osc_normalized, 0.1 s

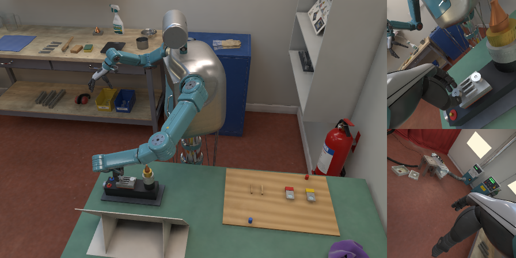R 472 -315 249, 0 0 -100, 100 0 0, 96, tips 15 -12 123, 21 106 124, 4 106 125. L 439 304 121, 0 1 -100, 35 94 0, 23, tips 16 -28 125, 24 -66 125, 6 -66 125. Base. Camera 338 1417 1283, -19 -75 -64, -97 25 -1

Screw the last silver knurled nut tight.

[0.000, 0.000, 0.000, 0.000, 0.000, 0.000, -1.00, 0.000, 0.000, 0.000, 0.000, 0.000, 0.000, 0.000, 0.000, 0.000, 0.003, 0.004, 0.000, -0.002, -0.002, 0.269, 0.45, -0.001, 0.006, 0.000, 0.000, 0.000, 0.000, 0.000, 0.000, 0.000, 0.000, 0.000, 0.000]
